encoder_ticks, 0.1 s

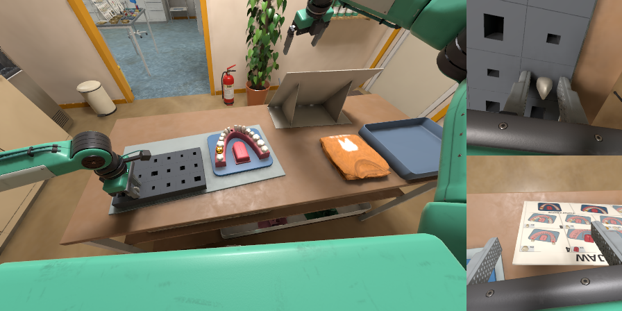R joints 116 31 -108 58 -82 76 11, 821 -307 341, 42 -4 -91, 23 -96 15, 110. L joints 92 74 -103 136 82 -81 -17, 392 313 59, 1 0 -100, -98 -18 -1, 33. Torso joints 525. Base. Camera 131 -4 549, 62 -4 -78, -6 -100 0
3368,2399,816,2713,1114,2916,2175,110,3095,2888,874,3595,2977,1123,1858,33,525,0,0,2048

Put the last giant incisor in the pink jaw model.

3368,2399,816,2713,1114,2916,2175,110,3095,2889,874,3594,2978,1123,1856,4,525,0,0,2048
